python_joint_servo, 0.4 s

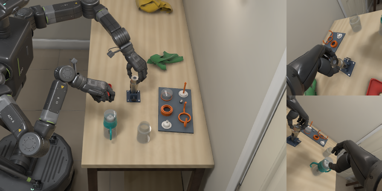R joints 71 42 -43 126 43 -97 52, 494 -159 1066, 30 4 -95, 95 12 30, 35, tips 15 22 124, 24 72 126, 6 72 125, -10 40 66, -22 39 60. L joints 98 31 -89 86 75 -61 31, 599 83 978, 0 1 -100, -89 46 1, 28, tips 16 -25 124, 22 -69 125, 4 -66 125, -13 -62 122, -28 -64 109. Torso joints 258. Base. Camera 719 -1328 2356, -3 69 -73, 99 12 7
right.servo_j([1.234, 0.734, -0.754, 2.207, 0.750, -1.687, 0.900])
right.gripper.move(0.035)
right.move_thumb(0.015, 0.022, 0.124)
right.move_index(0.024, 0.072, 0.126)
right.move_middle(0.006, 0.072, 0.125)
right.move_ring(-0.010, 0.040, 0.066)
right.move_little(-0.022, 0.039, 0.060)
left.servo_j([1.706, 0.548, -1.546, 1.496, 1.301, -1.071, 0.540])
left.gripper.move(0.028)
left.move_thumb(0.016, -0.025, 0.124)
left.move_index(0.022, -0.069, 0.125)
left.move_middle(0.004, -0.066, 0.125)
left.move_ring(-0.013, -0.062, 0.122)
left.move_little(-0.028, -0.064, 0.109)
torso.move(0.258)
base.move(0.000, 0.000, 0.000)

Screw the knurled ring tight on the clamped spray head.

right.servo_j([1.236, 0.733, -0.753, 2.207, 0.751, -1.689, 0.900])
right.move_middle(0.007, 0.072, 0.125)
right.move_ring(-0.010, 0.041, 0.066)
right.move_little(-0.021, 0.039, 0.060)
left.servo_j([1.603, 0.474, -1.358, 1.160, 1.802, -1.194, -0.595])
left.gripper.move(0.013)
left.move_thumb(0.016, -0.044, 0.118)
left.move_index(0.021, -0.056, 0.122)
left.move_middle(0.005, -0.060, 0.123)
